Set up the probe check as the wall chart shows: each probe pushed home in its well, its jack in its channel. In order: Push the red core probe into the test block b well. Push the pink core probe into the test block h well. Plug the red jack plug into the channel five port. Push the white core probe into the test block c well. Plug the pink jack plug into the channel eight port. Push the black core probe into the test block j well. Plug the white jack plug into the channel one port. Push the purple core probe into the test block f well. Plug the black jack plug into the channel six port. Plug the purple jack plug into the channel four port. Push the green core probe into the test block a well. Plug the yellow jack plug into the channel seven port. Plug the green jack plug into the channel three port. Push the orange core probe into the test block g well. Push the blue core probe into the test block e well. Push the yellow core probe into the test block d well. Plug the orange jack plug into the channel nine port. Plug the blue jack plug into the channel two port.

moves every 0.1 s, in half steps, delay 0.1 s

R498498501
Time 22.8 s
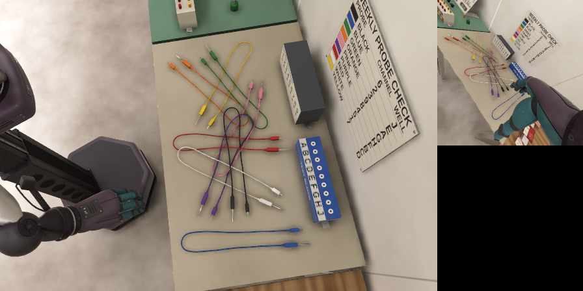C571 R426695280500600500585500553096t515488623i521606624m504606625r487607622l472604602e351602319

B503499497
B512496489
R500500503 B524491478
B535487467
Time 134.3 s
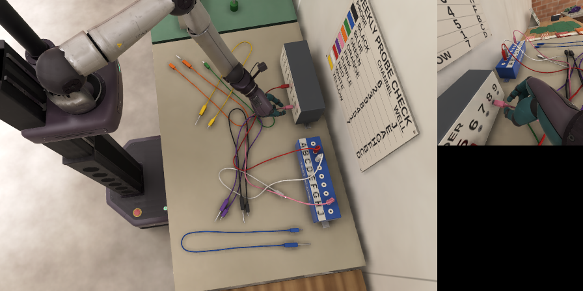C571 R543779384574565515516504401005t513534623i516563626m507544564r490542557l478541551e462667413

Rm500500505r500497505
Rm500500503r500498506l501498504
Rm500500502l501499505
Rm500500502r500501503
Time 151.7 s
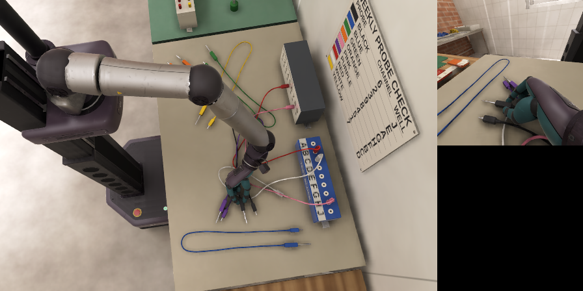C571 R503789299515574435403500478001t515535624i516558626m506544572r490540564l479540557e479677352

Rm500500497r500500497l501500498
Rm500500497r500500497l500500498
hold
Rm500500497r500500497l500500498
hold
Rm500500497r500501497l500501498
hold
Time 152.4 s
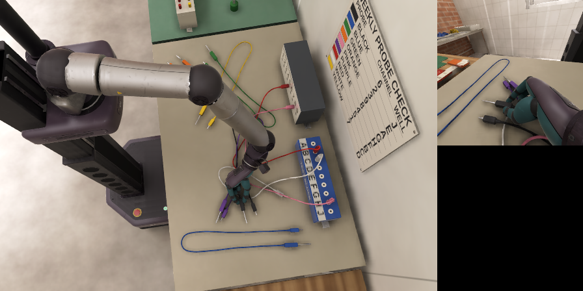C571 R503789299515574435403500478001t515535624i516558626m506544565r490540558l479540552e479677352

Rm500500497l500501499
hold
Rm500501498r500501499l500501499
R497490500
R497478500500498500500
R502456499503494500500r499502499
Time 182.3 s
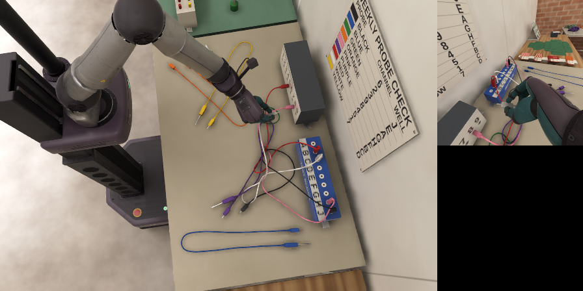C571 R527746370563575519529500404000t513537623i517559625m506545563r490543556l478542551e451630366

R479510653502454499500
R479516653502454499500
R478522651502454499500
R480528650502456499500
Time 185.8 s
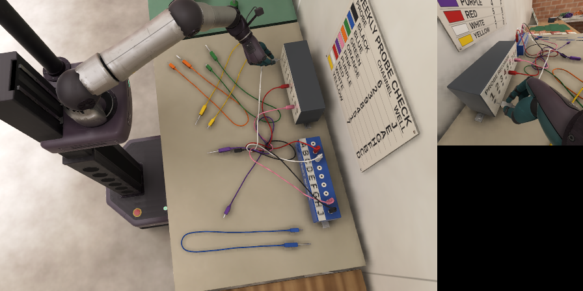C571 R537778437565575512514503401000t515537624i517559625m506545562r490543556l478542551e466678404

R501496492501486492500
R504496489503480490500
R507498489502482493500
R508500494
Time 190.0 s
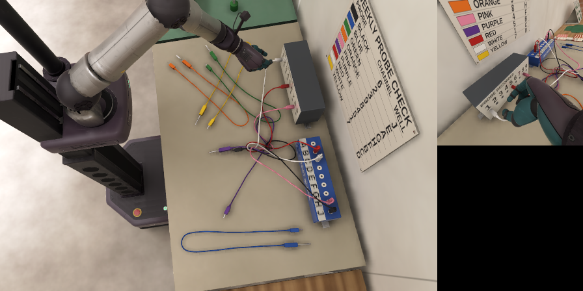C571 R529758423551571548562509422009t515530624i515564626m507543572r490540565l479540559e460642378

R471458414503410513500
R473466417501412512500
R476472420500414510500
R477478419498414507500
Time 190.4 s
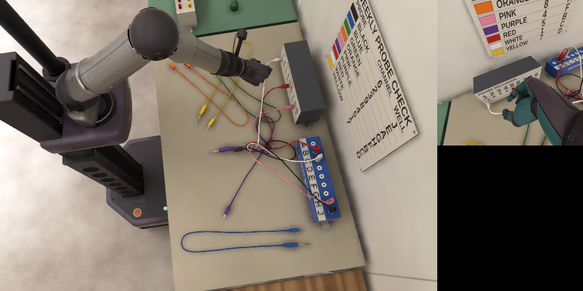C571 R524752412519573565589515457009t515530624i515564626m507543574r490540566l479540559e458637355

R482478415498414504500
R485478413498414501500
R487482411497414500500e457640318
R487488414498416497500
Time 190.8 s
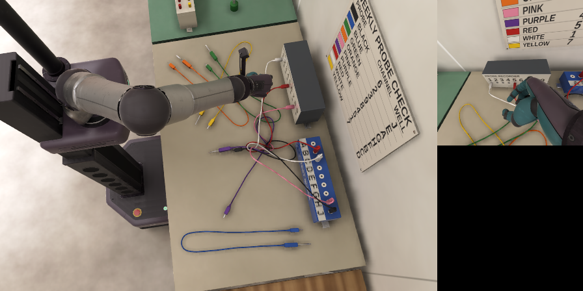C571 R518749400482574564598520504009t515530624i515564626m507543574r490540566l479540559e453649316

R483496417499418496500
R481504421499418493500
R478512423499420493500
R475516426501420492500
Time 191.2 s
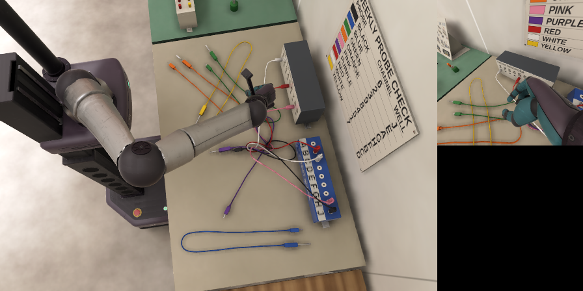C571 R514749385456576547586519548009t515530624i515564626m507543574r490540566l479540559e448669298

R474524427501422492500
R474534427504422492500
R472546428507424489500
R472558428510426490500e525574513
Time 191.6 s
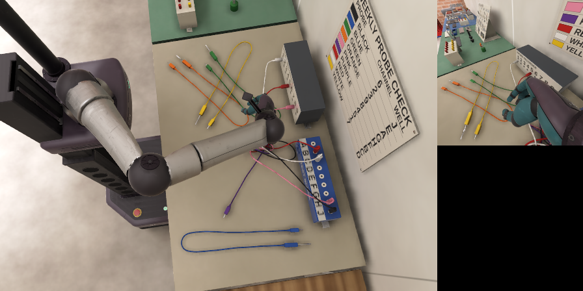C571 R509753371444579524557515581009t515530624i515564626m507543574r490540566l479540559e450680297

R472568428513428490500
R470572429514430492500
R471574434514436492500
R475576441514442495500
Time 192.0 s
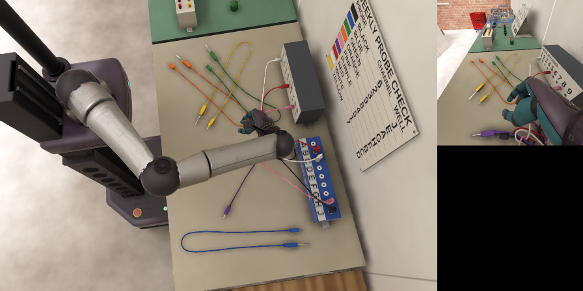C571 R505763358442582506519507598009t515530624i515564626m507543574r490540566l479540559e454692299

R481572456510456497500
R486566473506470498500
R492552486502484499500
R495536494
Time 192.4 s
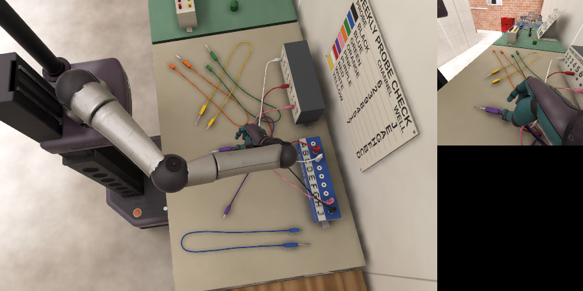C571 R501777349445583495490500599009t515530624i515564626m507543574r490540566l479540559e458702303

R497522500
hold
hold
hold
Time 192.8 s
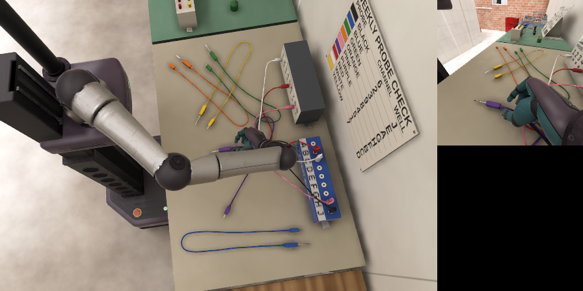C571 R501781348445583494488500599009t515530624i515564626m507543574r490540566l479540559e459703304

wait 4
R497498502
hold
hold
hold
R486498501500498500500t500498500i500502500e494508492
R473496501500496500500e488502484
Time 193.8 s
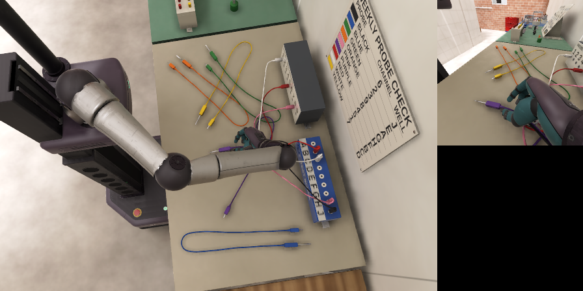C571 R501781349445583494488500599009t515530624i515564626m507543574r490540566l479540559e459703304

R456498502500492500500
R446500502500492500500
R454510500500494500500
R470522500500496500500
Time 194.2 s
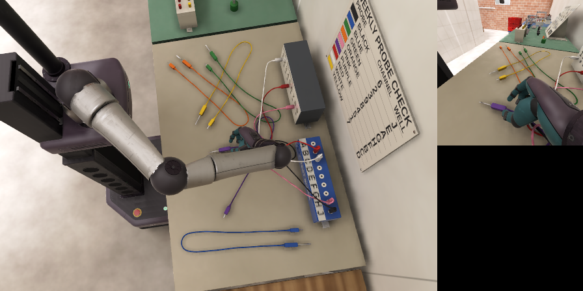C571 R495781349445583492485500599011t514528624i515565626m507544574r490540566l479540559e455702301

R486532501
R494538502
R496534501
R496526501
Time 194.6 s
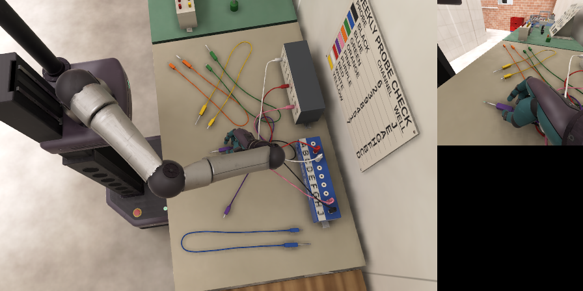C571 R492786349445583491483500599011t514528624i515565626m507544574r490540566l479540559e455705300

R497514500
R498506501500500500500
hold
hold
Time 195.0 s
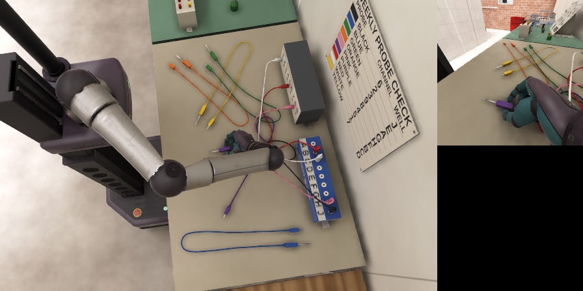C571 R492789349445583491483500599011t515528624i515565626m507544574r490540566l479540559e455706301

R498498501t500503500i500497500
Rt500505500i500495500
Rt500505500i500494500
Rt500504500i501494500
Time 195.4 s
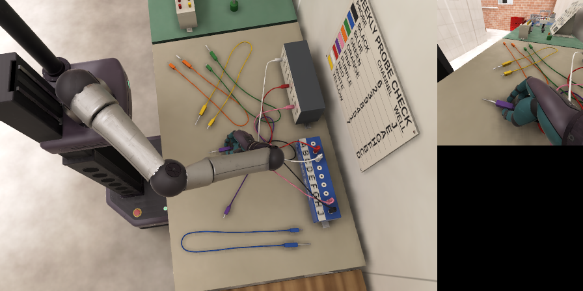C571 R492789349445583491483500599007t515531624i515562626m507544574r490540566l479540559e455706301

Rt500504500i501494500
R497498500t500500499i500498500
Rt501509497i502489496m500500499r500500499l500500499
Rt502519493i504481491m500500497r500500497l500500497
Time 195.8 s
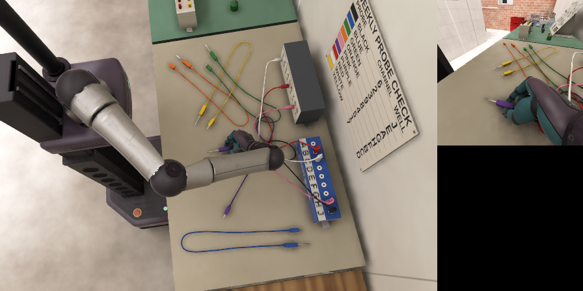C571 R492789349445583491483500599003t515532624i516558626m507544574r490540566l479540559e455706301

Rt503525490i505476488
R498498501i503476488m500500497r500500497
Ri502477489m500500497r500500497l501501498
Rm500500497l501501498
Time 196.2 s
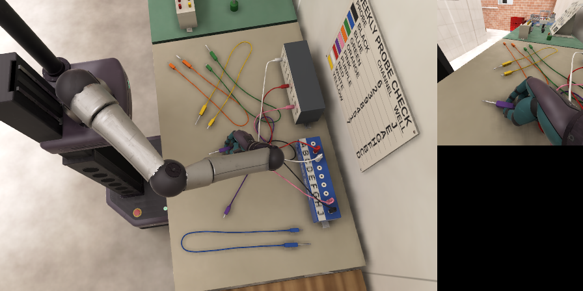C571 R492789349445583491483500599001t514533624i517556625m507544570r490540562l479540556e455706301

Rm500500497r500500497l500501498
hold
Rt504525491m500500497r500500497l500500498
hold
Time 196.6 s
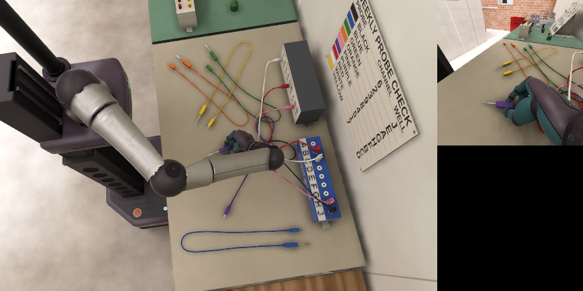C571 R492789349445583491483500599001t514534624i518556625m507544567r490540559l479541554e455706301

R494496499500498500500m500500497r500501498l500501498
R488492497
R477482493500498497500
R465468484501498492500i503476489m500501499r499501499l500500499e460472458
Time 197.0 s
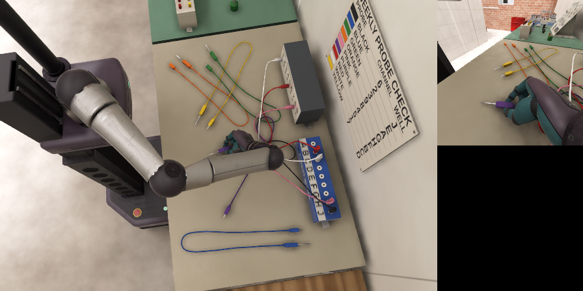C571 R490788348445583490482500598001t514534624i518556625m507544564r491541557l478542552e454705299

R456452473501502482500e435456436
R451438460504508472500e407442420
R455432442505514461500r500502499e376436409
R464430424506522449500
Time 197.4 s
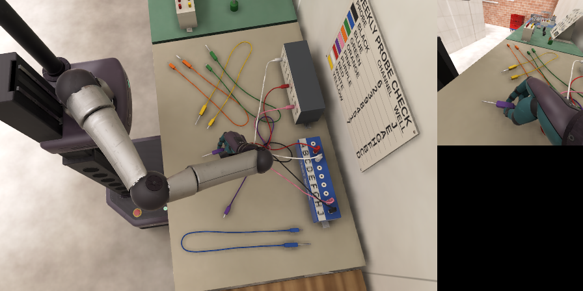C571 R485780343455589492484500599002t513534624i516557625m507545563r490542556l478542551e445699291

R477434409506528439500
R490436399504534434500
R502442395499538430500e310476450
R511444393496540430500
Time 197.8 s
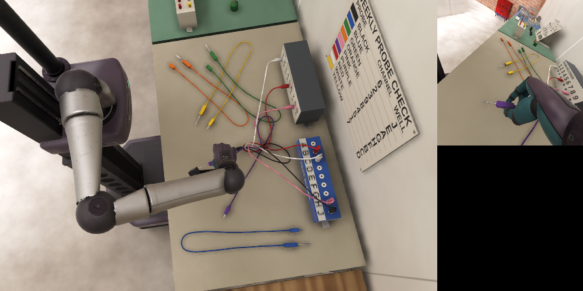C571 R483770328487599500501500600001t513534624i516557625m507545563r490543556l478542551e418689277

R523448396490544432500
R537450401487546434500t504524490i505475488
R552452407482548438500
R561452412479550440500
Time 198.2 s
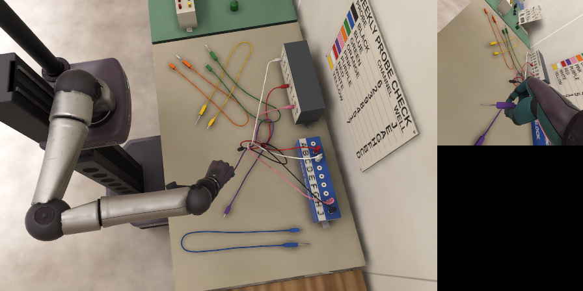C571 R489761311525596493526501597001t510535623i516557625m507545563r490543556l478542551e391687273

R564456420477550447500t508522491e452476507
R562462429478546452500e481456508
R550470446481536462500e501448507
R536478462485526474500t511522492e513442507
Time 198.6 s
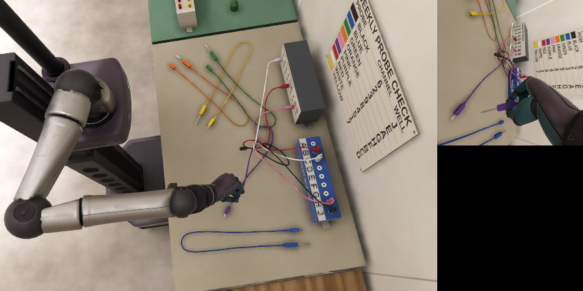C571 R500754296547583470552501585000t508536623i516557625m507545563r490543556l478542551e381684274

R520486480491514485500e516452508
Re511474504
hold
hold
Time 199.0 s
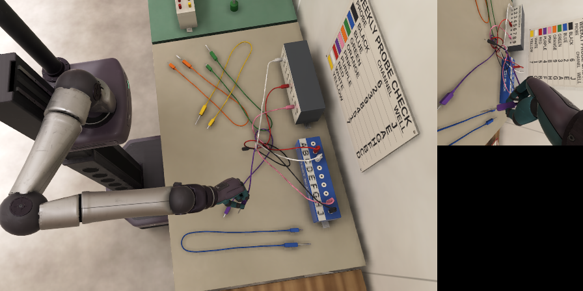C571 R504752292552577462559500581000t509536623i516557625m507545563r490543556l478542551e383676275

hold
hold
Rt512522492
hold
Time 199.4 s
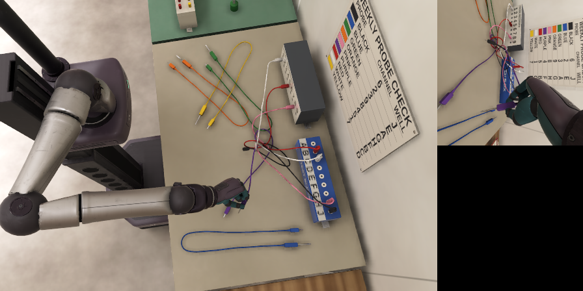C571 R504752292552577462559500581000t509536623i516557625m507545563r490543556l478542551e383675275

hold
R500492500t507524491
R501484502
R505470504500502500500
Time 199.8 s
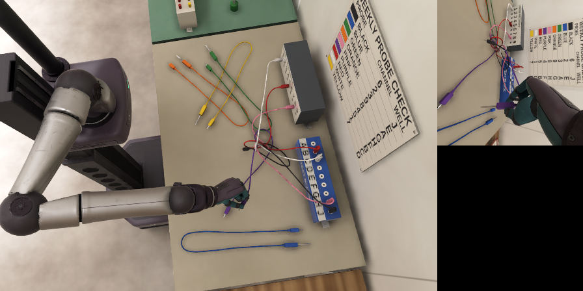C571 R504751292552577462559500581001t511535623i516557625m507545563r490543556l478542551e383675275

R513460507499506498500
R531458514498510497500
R547464522496514495500
R558472529496516495500
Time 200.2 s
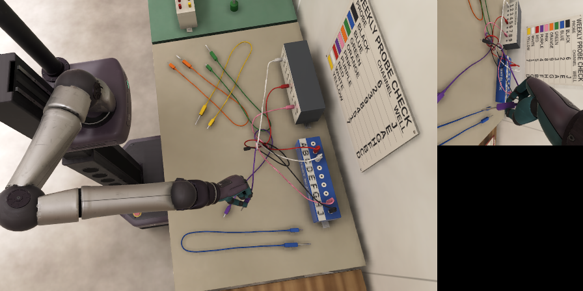C571 R508745293551576459563500578000t509536623i516557625m507545563r490543556l478542551e391661279

R567476531495518494500e681316638
R575476528493520491500e675360648
R581478523491524489500e650416632
R588482525489526489500e637452621
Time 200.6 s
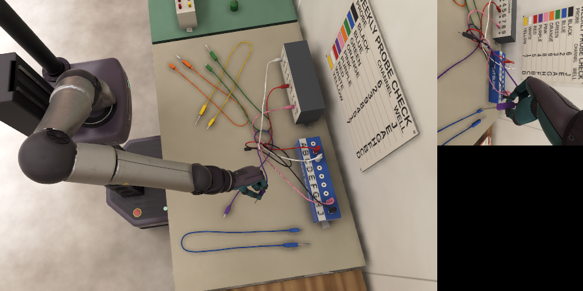C571 R519743298549573453570500572000t509536623i516557625m507545563r490543556l478542551e413639295

R604488533487530490500e636478620
R616494542486534488500e641496629
R624498546484536489500e640510644
R625502550483536491500
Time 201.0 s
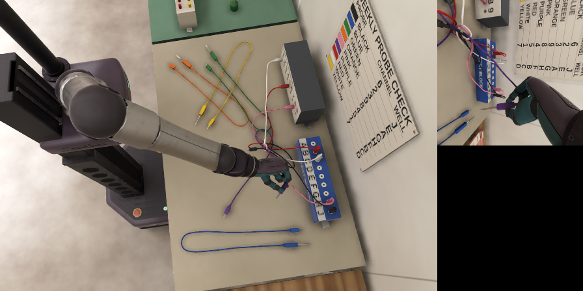C571 R536741302544567440581499559000t509536623i516557625m507545563r490543556l478542551e436633315

R628502550484536492500
R628506550484534492500
R621512545488528494500
R609520539489520496500e578586627
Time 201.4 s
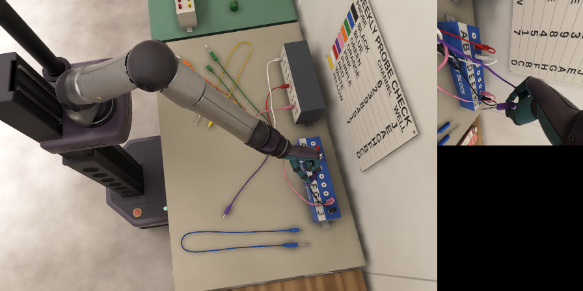C571 R560741310532558425592500539000t509536623i516557625m507545563r490543556l478542551e462642349

R587526531e558582584
R564532521e544572550
R539528511e528552526
R521520504
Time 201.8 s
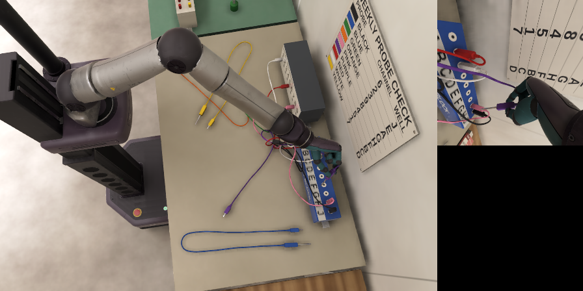C571 R572745314529556422594500535000t509536623i516557625m507545563r490543556l478542551e469652359

R508512501
hold
hold
hold
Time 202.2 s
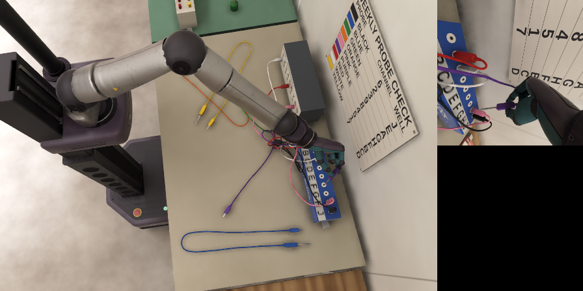C571 R574747314529556422594500535000t509536623i516557625m507545563r490543556l478542551e471656361

hold
hold
hold
hold
R498498497
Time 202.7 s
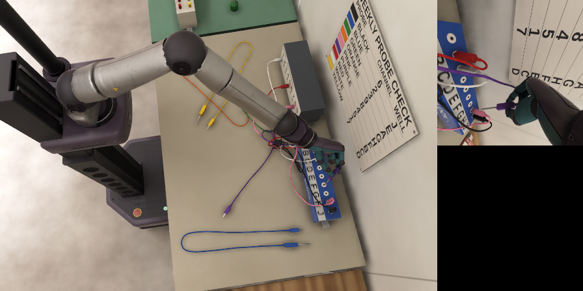C571 R574747314529556422594500535000t509536623i516557625m507545563r490543556l478542551e471656361

hold
hold
hold
R496504498505500496500
R496506498509500493500
